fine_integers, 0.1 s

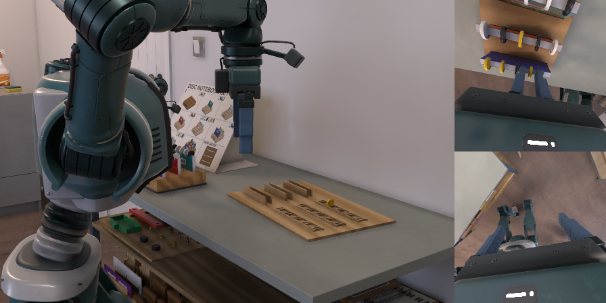R 290 -200 338, 0 0 -100, 0 -100 0, 110. L 97 637 111, -1 0 -100, 50 -86 -1, 20. Base. Camera 203 -1163 546, 6 97 -23, 100 -6 0
28973,-20018,33844,-31396,19,-12,11000,9749,63703,11091,-30254,-8197,112,2047,0,0,0

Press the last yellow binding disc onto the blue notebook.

28978,-20015,33841,-31401,15,-15,11000,9943,63592,12691,-30265,-8199,118,2047,0,-5,-2
